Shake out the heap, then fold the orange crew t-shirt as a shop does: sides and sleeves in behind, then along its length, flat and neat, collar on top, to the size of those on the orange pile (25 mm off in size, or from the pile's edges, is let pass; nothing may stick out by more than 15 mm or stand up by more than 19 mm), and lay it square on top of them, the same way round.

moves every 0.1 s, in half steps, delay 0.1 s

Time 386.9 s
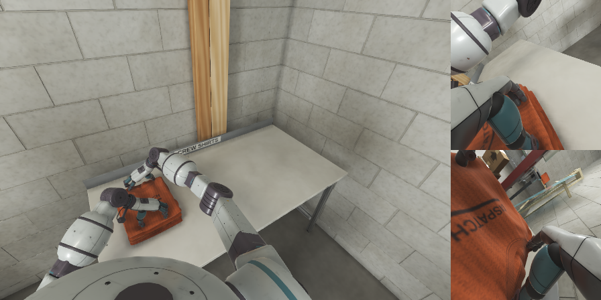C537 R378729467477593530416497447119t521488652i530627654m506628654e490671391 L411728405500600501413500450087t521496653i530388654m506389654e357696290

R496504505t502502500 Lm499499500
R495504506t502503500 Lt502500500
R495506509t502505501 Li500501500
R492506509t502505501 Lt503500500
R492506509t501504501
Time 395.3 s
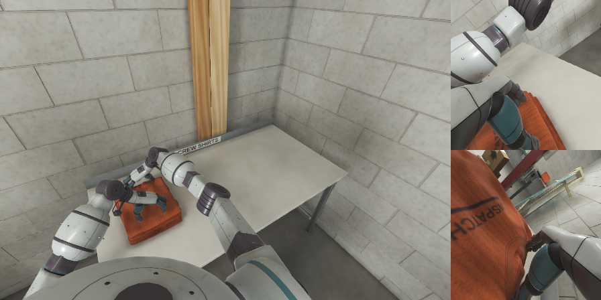C537 R377730468478593530415497447119t522488652i530628654m506628654e487671391 L411716404501600501413501450087t522496653i530388654m506389654e355692292

R494508508
R495508506i500499500
R498506506
R498506506t500503501i500498500
Ri500498500
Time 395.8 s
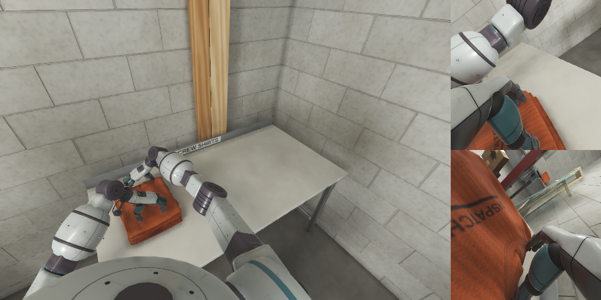C537 R376730469477593530415497447119t522488652i530628654m506628654e484669390 L411716404501600501413501450087t522496653i530388654m506389654e355692292

Ri500497501
Ri500495502
Rt500502501i500494502
Ri500494501
Ri500495501
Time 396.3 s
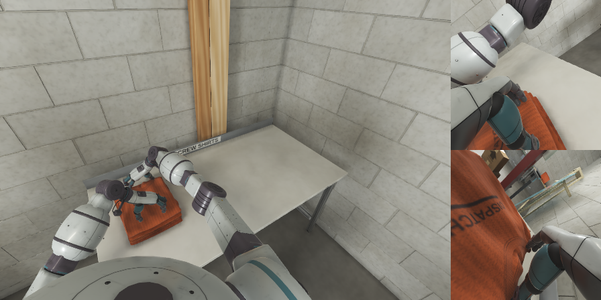C537 R376730470477593530416496447116t522488652i530622655m506628654e483669390 L411716404501600501413501450087t522496653i530388654m506389654e355692292

Rt500502501i500496501
Ri500496501
hold
R497508503t500502501i500496501
R498508506i500496501
R496506507
R496508507
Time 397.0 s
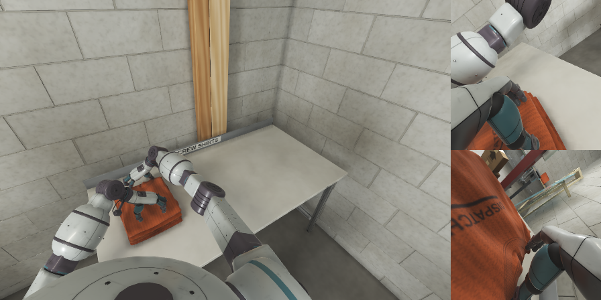C537 R376730470477593530416496446115t521488652i530620656m506628654e482668390 L411716404501600501413501450087t522496653i530388654m506389654e355692292

R495508509
R495508509
R494508510
R495508509
R496508507
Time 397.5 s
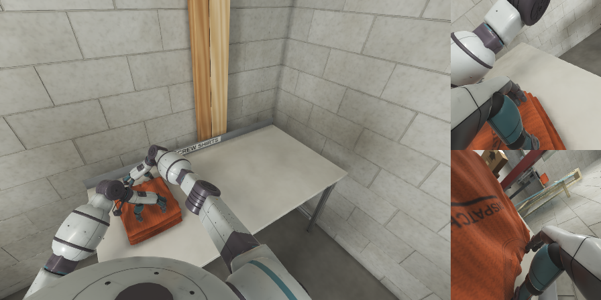C537 R374730472476593529416495446114t522489653i530619656m506628654e477665388 L411716404500600501413501450087t522496653i530388654m506389654e355692292

Ri499498500
Ri499499500 L500502503
hold
Rt499501500
Rt499500500 Li500501500
R497496503 L497494500
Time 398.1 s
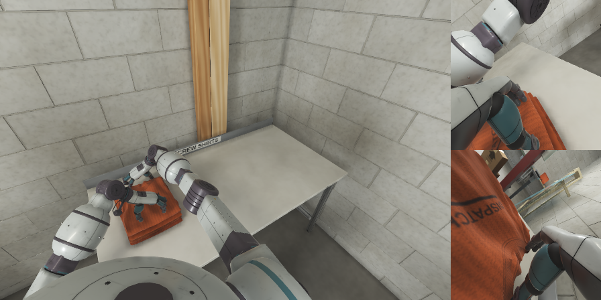C537 R374730472476593529416496446114t522489653i529619656m506628654e475663388 L411716405501600501413501450087t522496653i530388654m506389654e355692292

R497480503i500498500 L494482498501498498500
R499460502 L487466494501490498500
R501444498t500501500i500502500m500498500 L480454486503480497500t500499500
R508436494499506502500i501508499m500499500e553498527 L474450481505472497500
R513436490495514503500t500502501 L470454477508470496500i500501500
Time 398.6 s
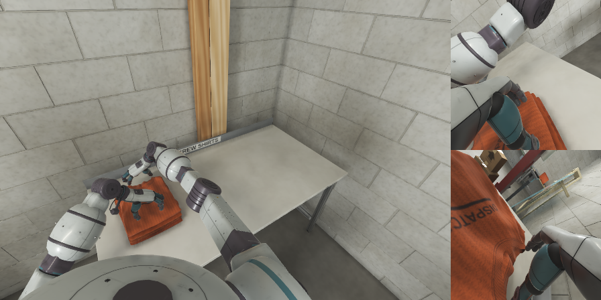C537 R374723472477593530416496447113t521489653i529618656m506628654e478663390 L409710404502600502417502444087t522496653i530389654m506389654e353691290

R526442485492520506500t500502501m500499500 L468460476507470495500t500499500m500501500e466498450
R538444480489524509500i500501499 L470464474507470495500i500501500
R555448473489526509500t500502500i500499499m500496500 L468468473505468497500t500499500m500502500
R566446469489528509500t500502500i500499499 L469470471505470497500i500501500m500501500
R574450466489528509500t500503500m500496500e627516514 L468470470507470495500t500498500m500501500
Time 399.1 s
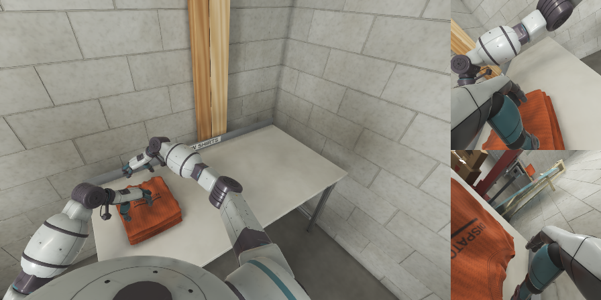C537 R381708468478593529407490464110t521492654i530621656m506625654e503668397 L401699398504600509436509423085t522495653i530390654m506390654e344690278

R578454464489526509500i500504498m500497500e627510508 L471474470507470495500t500499500i500501500
R579460462489526509500t500503500m500496500e622508501 L469478471507470495500t500498500m500501500
R579464462488528511500i500505498e616506496 L470480474505470497500i500501500
R576470463488528511500i500508498m500499500 L471482475505470497500m500501500
R571476466488528508500t500509501i500502499m500496500 L475484476505470497500i500501500
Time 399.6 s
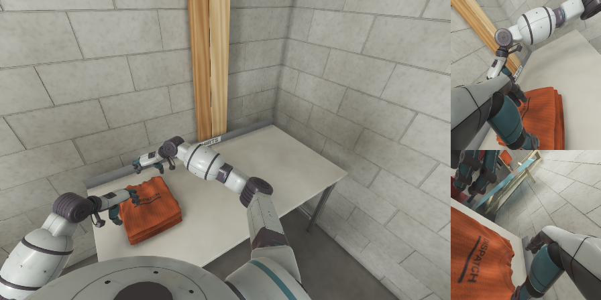C537 R401696458478594527403480490102t521497654i530618657m506619654e535670398 L392692391504599516460516410082t522493653i530391654m506391654e340691265

R567480465488528508500t500502500i500505498 L475486476505470497500m500501500
R564478468487530510500t500502499i500499499 L474486478505470497500i500501500
R565480466487532510500t500501499i500496499m500497500 L474486481505470497500t500499500m500501500
R565482466488532508500i500492499 L476488482507470498500i500501500
R567482465489532509500i500498500m500499500 L477488481507470498500m500501500
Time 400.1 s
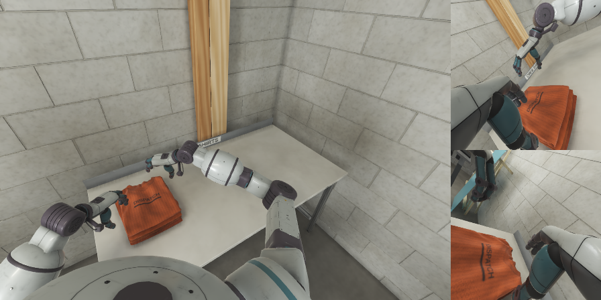C537 R419690448477594524406472519096t521501653i530620655m506615654e559671393 L385688385503598522487522403080t522492653i530392654m506392654e338693256

R565484463489532509500t500508501i500499501m500497500e575492477 L478488479505470497500i500501500
R565484463488532508500t500502500i500497500m500498500 L477488481505470497500t499499500m500501500
R567486465488532508500t500502500m500496500 L479490482504470498500i500501500
R567488465488532508500t500501499m500496500 L480492483504472498500t500498500m500501500
R568492463488532508500t500502500i500496500 L480494483505472497500t500499500
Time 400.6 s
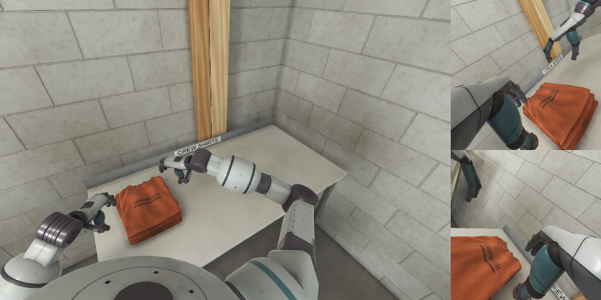C537 R436685438476594522419468548086t521506653i529613655m506611654e578670386 L379685381499596528514528405078t521491653i530393654m506393655e338696251

R565494463488530508500t500503500i500495500m500497500 L482494484505472497500t500499500m500501500
R560496467489528507500i500495500 L483498489504474498500
R549498473490524505500i500499500m500499500 L487500491503478500500
R538500480493518505500t500506500i500497500m500498500 L490500494503482500500
R523502485496512502500t500501500i500498500m500499500e522486490 L494500495503488500500
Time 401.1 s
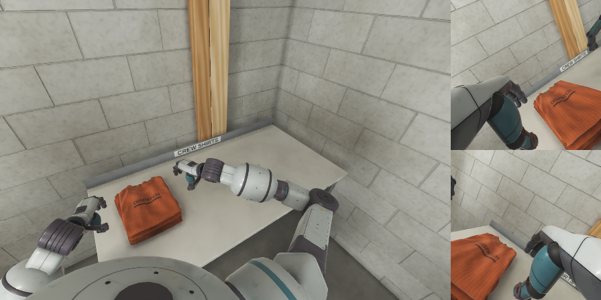C537 R452683429474594520437468571078t522509653i529608655m506607654e593667378 L374683377495595532536531412076t521490653i530393654m506394655e340700249

Rt500502500i500498500m500499500
Rt500498500
hold
hold
R493500505 L498500514497500500500
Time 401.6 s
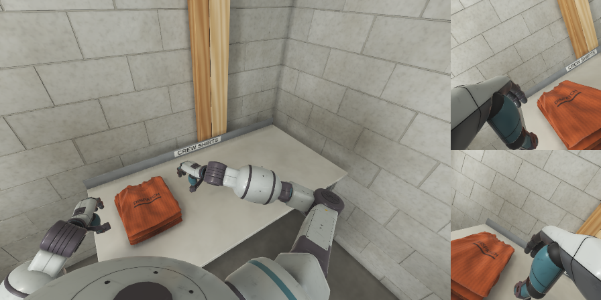C537 R454683427474595520441468574074t521511653i529606655m506606654e595665377 L373683376494594533541532415076t521490653i530393654m506394655e341701249

R482500511497498497500 L496500533496500499500t500499500i500501500
R469502518497496495500 L490502555493502499500
R458506525497496495500 L485506571493502499500
R451510527495496493500 L483510582493500499500e510484569
R448512527496496492500 L483514585491500498500e513482571
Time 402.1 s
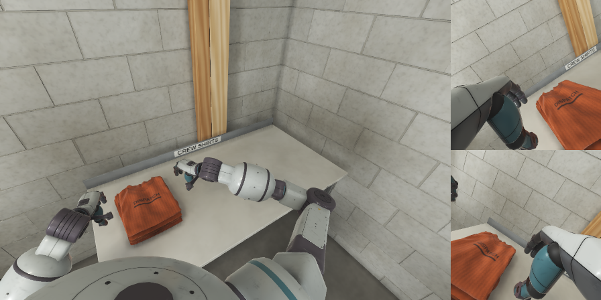C537 R449684430476596517439471574075t521510653i529606655m506606654e588668381 L372684386494596529540528413075t521490653i530394654m506394655e343699259

R450516525496496492500t500501500i500499500m500499500 L487516583491500498500e516482571
R452520522496498492500 L488518579491502498500m500501500
R455522522496498492500 L491522576493502499500
R456526518495496490500 L492526572493500499500
R457530516494496492500 L494532566493500499500
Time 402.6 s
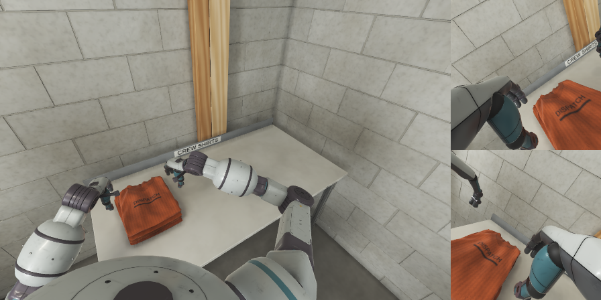C537 R437688437484598512435480573074t521511653i529605655m506605654e571673388 L369688407496598520540520411075t521490653i530394654m506394655e347694277

R460532513495496493500 L495532561493500499500t500499500i500501500
R463534510496496492500 L497534556493502499500
R465534507496496492500 L501536551491502498500
R466538506496496492500t500502500i500498500m500499500 L504538545491500498500
R469540503496496492500t500506500i500496500m500498500 L508540541493500499500
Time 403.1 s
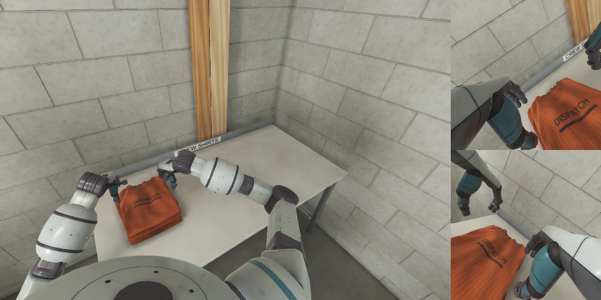C537 R427697440491599507431489571073t521511653i529605655m506605654e558676391 L368697423498599511540511409074t521489653i530395654m506395655e354692290

R472540499496496492500t500501500i500499500m500499500e468506504 L511542533493500499500
R474542496495496493500e471504504 L512540526491502498500m500501500
R477544491497496495500 L516542521493502499500
R479550488498498496500 L519550518
R479554488t500499500 L520556514499500502500e515516504
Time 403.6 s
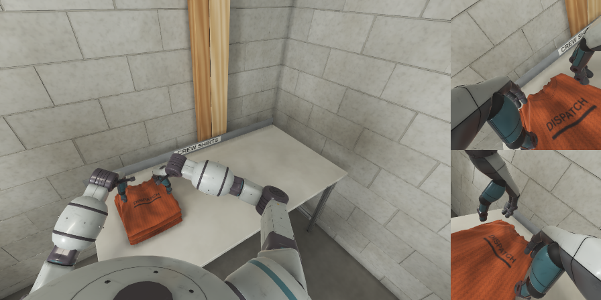C537 R420708439497600502427497569070t521513653i529603655m506604654e549679392 L371708430499600503539503408073t521489653i530395654m506395655e360691298

R482560490 L517562511
R490562494500500500500 L508562506
R495560496 L506560502
R500548500 L502548501
R500538500 L500538500
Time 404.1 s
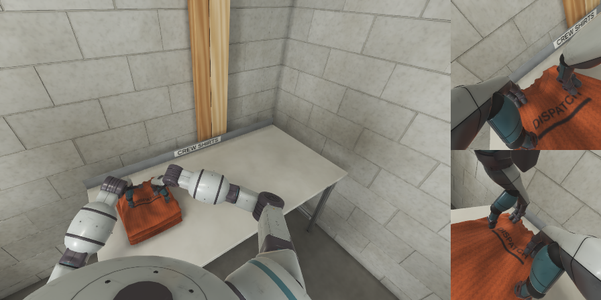C537 R416723437499600502427498569071t521512653i529603655m506604654e546685390 L375723433499600502539502408073t521489653i530395654m506395655e364697298

R500522500 L500524500
Ri501500500
R500506500 L500506500
Rm499500500
Ri500501500 Li500501501
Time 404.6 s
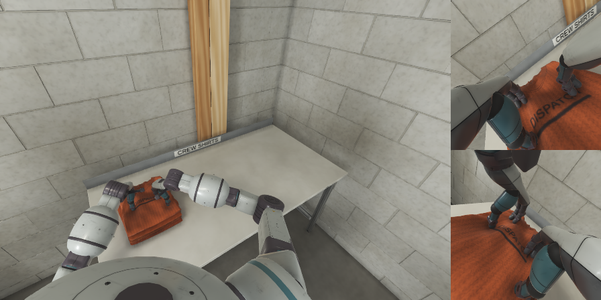C537 R416728437498600502427497569070t521513653i530603655m506604654e546688389 L375728433499600502539503408073t521489653i530395654m506396654e365699297

Rt500499500
hold
Li501500500
hold
R502504501 L498506499
hold
R503504503 L496506499t500500501m500499500
R503504503 L494504498
R505504504t500498500i501500500 L491504495
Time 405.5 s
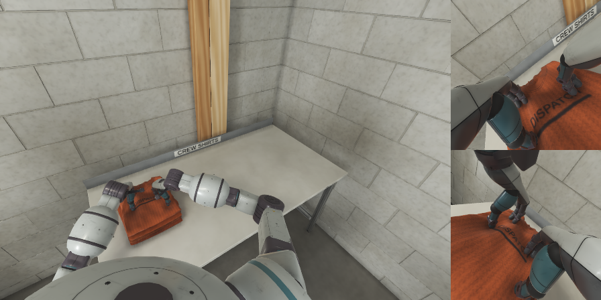C537 R416728437498600502427497569071t521513653i530604655m506604654e546688389 L375728433499600502539503408073t522488654i530396655m506395654e365699297

L491506495i499500499
R505504504 L491506495
L491504495t499497500i499502500m500502500
R505504504m501500500 L491504495t499495499i500504500m500503500
Ri499500500 Lt499495499
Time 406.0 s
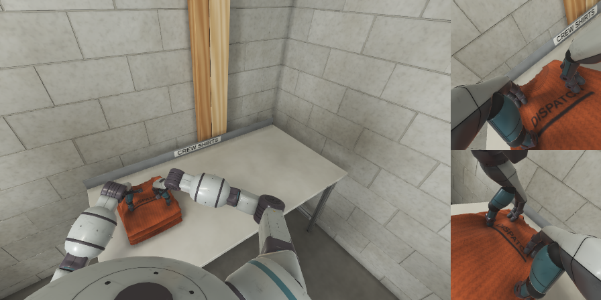C537 R417728438498600502427497568071t522512653i531604655m506604654e547687389 L373728432499600502539503408070t523487654i530397654m506396654e364699296

Rt499498500 L494504498i500503500m500503500
L496504499i500502500m500503500
Rt498498500m499500501 Lt499499500m500503500
hold
Lm500502500
Rt499499500m499500500
Lt499500500
Lm499500500
Lt499503500i500497500m500497500
Lt499506500i500494500m500494500
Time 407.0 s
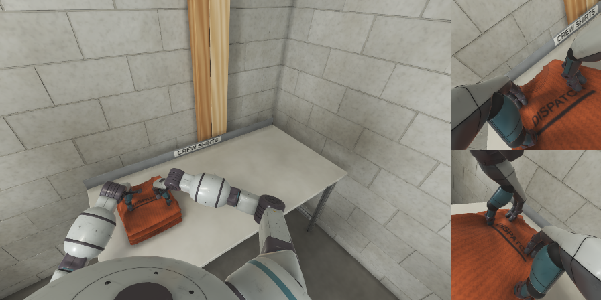C537 R417728438498600502427497568071t521512653i530604655m506604655e547687389 L373728431499600502539503408064t523484653i530400654m506400654e364699295

Li500494500m500494500
Ri500499500m500500499 Lt498506500i500495500m500495500
Lt498505500i500496500m500496500
Lm500496500
Lt499504499
Lt499504500
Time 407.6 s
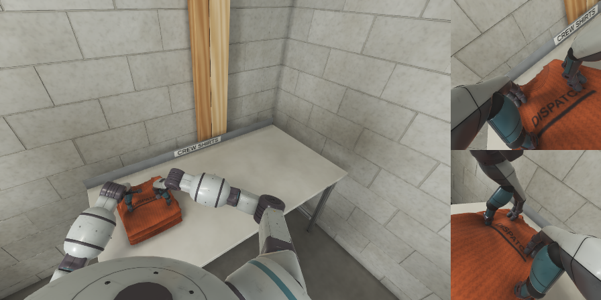C537 R417728438498600502427497568071t521512653i530603655m506604654e547687389 L373728431499600502539503408078t522490653i530392654m506393654e364699295

Rt499500500
Li500500501m500499501
Lt499502500
Rm500500501 Lt500498500i500503500m500501500
Ri501500501 Lt500494500i500505500m500502500
Lt500490500i500507500m500503500
Rm499500500 Lm500503500
Lt500496500m500503500
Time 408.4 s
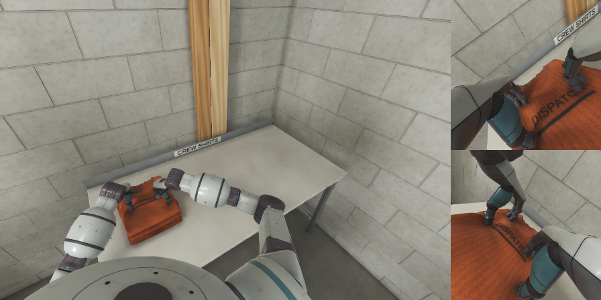C537 R417728438498600502427497568071t521512653i530604655m506604655e547687389 L373728431499600502539503408069t522486654i530398655m506394654e364699295

Ri500500499 Lm500503500
Lm500503500
Lt499499500
hold
Ri499500500
Lt499500500
R502502501
R502492501 L498492499
R502478501t499499499i500501500m500501500e502484507 L498478499
R502460501 L497458500t499501500i500499500m499500500
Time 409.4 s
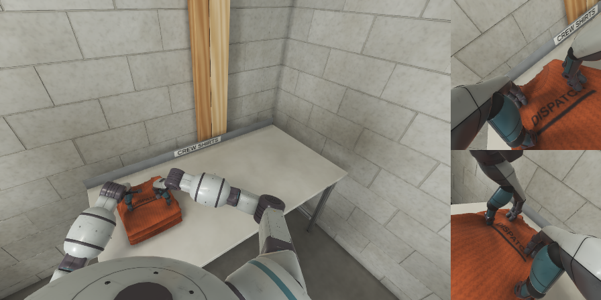C537 R417728438498600502427498568071t521512653i529604654m505604655e547687389 L373728431499600502539503408067t522485654i530399655m506397654e363699295

R502444501t500499500 L500444500m499500500e487474510
R507434504t501497501i500503500m500503500 L495436496t500505500i500495500m500496500
R516432509t501500501i501500500m501500500 L488432490t500502500i500498500m501499500
R519436511502500501500t500497500i500503500m500503500 L482434487501500498500t500504500i500496500m501496500
R522444511502502504500t500499500i500501500m500501500 L482444484504500498500t500502500m500498500
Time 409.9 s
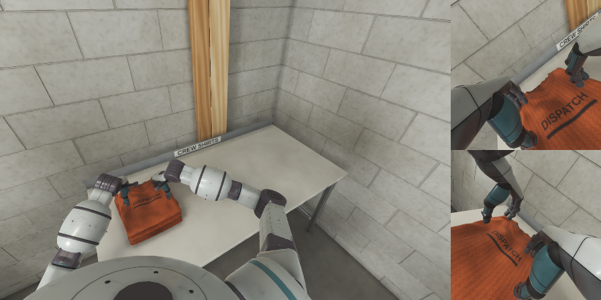C537 R419713439498600502427497569076t521510653i530606654m506606655e548681392 L371714430498600502539503408072t521488654i530396655m506396654e360693297

R525452508502504507500t500497500i500503500m500503500 L485454477507498501500t500505500i500495500m500495500
R527454505504504508500t500499500i500501500m500501500 L488454471509498502500t500502499i500498499m500498500
R530456499506504508500t500498500i500502500m500503500e538482498 L493454465510498503500t500504499i500497499m500496500
R532456496506504508500t500499500m500501500 L495456459510500501500t500502500m500498500
R535458493505504510500t500498500i500502500m500502500 L499462452510500501500t500503500i500497500m500498500e474504457
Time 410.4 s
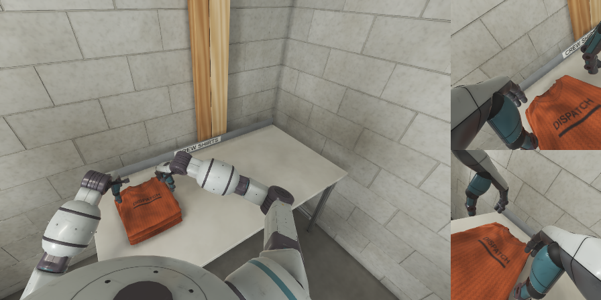C537 R425700441492600506430491570080t521508653i530608655m506609655e556677392 L367700425497600510540510409081t521492653i530392654m506391654e355692292

R537462490505504510500m500501500 L500464445509498502500t501500500i500500501m500501500e472504453
R540464487505504510500t500498500i500502500m500502500 L505464439509498502500t500501500i500499500m500499500
R545466484504506508500m500501500 L509466434510500501500
R548468480505506510500m500501500 L511470428510500501500t500502500i500498500m500498500
R548474475505504510500t500499500i500501500m500501500 L512472421509498502500t500501500i500499500m500499500
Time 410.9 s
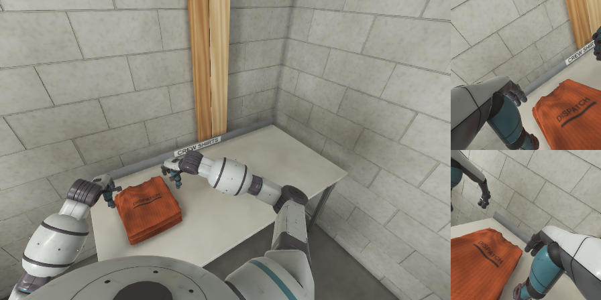C537 R435690438485598512434481573085t521505653i530611655m506611655e569673389 L368690410496598519540519411085t521495653i530389654m506389654e348694279

R550478475505504510500t500498500i500501500 L514478415509498502500t500501500i500499500m500498500
R552482473504504508500i500501500m500501500 L517482412509500502500m500499500e478512424
R552486473504504508500i500501500m500501500 L518488413507500501500t500501500i500499500m500499500e478510424
R547490472505504507500i500501500m500502500 L519492416507500501500
R541496477503502505500i500501500m500501500 L515498429506500500500
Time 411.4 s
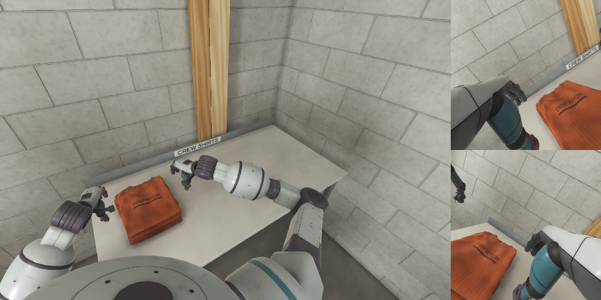C537 R448684431477596517439472574088t521504653i530612655m506612655e586669381 L371684389494596529541529413088t521496653i530388655m506388654e342698260

R531498482502502504500e542474481 L511500444504500501500
R519500490e529480488 L506500468
R508502496 L502502488
L500502500
hold
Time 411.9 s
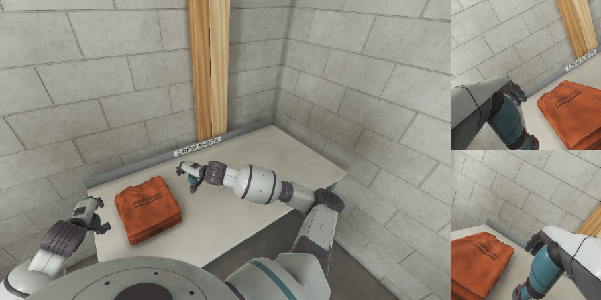C537 R454683427474594520441468574089t521503653i530613655m506613654e596665377 L374683376493594533540533415089t521497653i530387655m506387654e340700249

L500500503
L497498513500498500500
L491500529498498499500
L483502548497496500500
L479504561497496500500
